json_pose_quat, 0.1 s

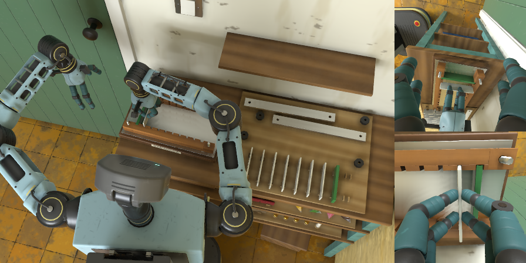R 489 62 88, 1 -1 -100, 25 97 -1, 0, tips 19 -9 130, 19 8 131, -19 8 131, -19 -8 131. L 512 247 185, -1 -24 -97, 100 -1 0, 112, tips 19 66 131, 19 -66 131, -19 -66 131, -19 66 131. Base. Camera -209 -183 1409, 43 5 -90, 5 -100 -3
{"right": {"position": [0.489, 0.062, 0.088], "rotation": [0.003, 0.125, 0.992, -0.004], "gripper": 0.000, "thumb": [0.019, -0.009, 0.130], "index": [0.019, 0.008, 0.131], "middle": [-0.019, 0.008, 0.131], "ring": [-0.019, -0.008, 0.131]}, "left": {"position": [0.512, 0.247, 0.185], "rotation": [0.085, 0.707, 0.697, -0.088], "gripper": 0.112, "thumb": [0.019, 0.066, 0.131], "index": [0.019, -0.066, 0.131], "middle": [-0.019, -0.066, 0.131], "ring": [-0.019, 0.066, 0.131]}, "base": [0.000, 0.000, 0.000]}

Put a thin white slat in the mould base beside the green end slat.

{"right": {"position": [0.488, 0.062, 0.082], "thumb": [0.019, -0.002, 0.128], "index": [0.019, -0.004, 0.125], "middle": [-0.019, -0.003, 0.125], "ring": [-0.019, 0.004, 0.125]}, "left": {"position": [0.512, 0.246, 0.185], "rotation": [0.084, 0.707, 0.697, -0.087]}}
